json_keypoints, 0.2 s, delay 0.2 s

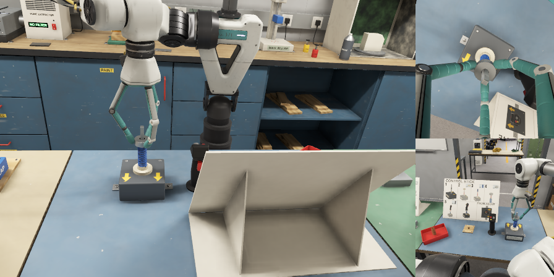R 545 -272 144, 0 0 -100, -4 100 0, 32, tips 0 -22 198, 20 11 198, -19 11 199. Base. Camera 1224 -206 526, -87 12 -48, 9 99 8
{"arm": {"points": [544.8, -272.3, 264.1, 546.3, -298.1, 144.1, 544.4, -246.3, 144.2], "thumb": [0.0, -22.1, 198.5], "index": [19.8, 11.5, 198.4], "middle": [-19.0, 11.0, 198.7]}, "base": [0.0, 0.0, 0.000]}

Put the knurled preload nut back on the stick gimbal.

{"arm": {"points": [544.6, -271.6, 262.9, 534.0, -296.8, 142.9, 556.0, -246.4, 142.9], "thumb": [0.0, -24.5, 198.9], "index": [21.8, 12.4, 198.8], "middle": [-20.0, 11.2, 198.8]}, "base": [0.0, -0.1, 0.000]}
